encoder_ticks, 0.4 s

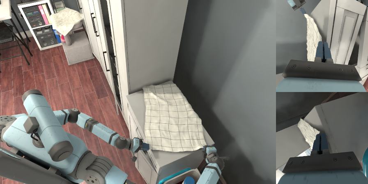R joints -28 73 20 81 122 -46 26, 506 -749 903, 71 34 -62, -56 -27 -79, 2. L joints 50 -17 -94 83 0 -41 -31, 364 -399 900, 37 -86 -36, -18 32 -93, 2. Torso joints 288. Camera -128 -565 2162, 55 25 -79, 40 -92 -1
1729,2875,2279,2968,3438,1529,2342,2,2622,1858,984,2998,2052,1580,1695,2,288

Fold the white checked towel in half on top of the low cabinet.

1884,2954,2137,2950,3517,1443,2287,0,2626,1881,1051,3071,2096,1539,1732,0,288
